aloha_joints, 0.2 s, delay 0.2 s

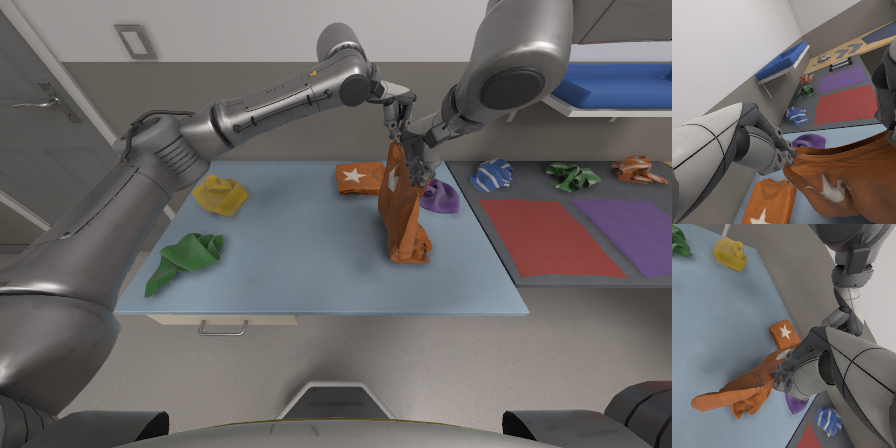R joints 110 74 -84 124 -94 73 -134, 493 -168 1070, 0 -25 -97, 90 42 -11, 0, tips 18 46 134, 26 56 136, 6 53 136, -11 51 132. L joints 83 28 -56 95 73 -58 28, 659 -158 1070, 0 -25 -97, -52 82 -21, 0, tips 18 -47 134, 26 -52 135, 6 -53 136, -11 -51 132. Torso joints 643. Base. Head 0 48. Camera 135 -2 1340, 67 0 -75, 0 -100 0
[1.450, 0.492, -0.970, 1.658, 1.280, -1.019, 0.490, 0.00, 0.018, -0.047, 0.134, 0.026, -0.052, 0.135, 0.006, -0.053, 0.136, -0.011, -0.051, 0.132, 1.917, 1.285, -1.470, 2.158, -1.635, 1.272, -2.335, 0.00, 0.018, 0.046, 0.134, 0.026, 0.056, 0.136, 0.006, 0.053, 0.136, -0.011, 0.051, 0.132, 0.643, 0.000, 0.000, 0.000, -0.001, 0.837]

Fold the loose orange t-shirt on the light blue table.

[1.327, 0.586, -0.955, 1.752, 1.281, -0.965, 0.418, 0.00, 0.023, -0.086, 0.111, 0.018, -0.029, 0.123, 0.005, -0.040, 0.128, -0.011, -0.052, 0.132, 1.910, 1.095, -1.510, 2.160, -1.735, 1.294, -2.150, 0.00, 0.023, 0.085, 0.111, 0.018, 0.029, 0.123, 0.005, 0.039, 0.127, -0.011, 0.052, 0.131, 0.644, 0.000, 0.000, 0.000, -0.001, 0.837]
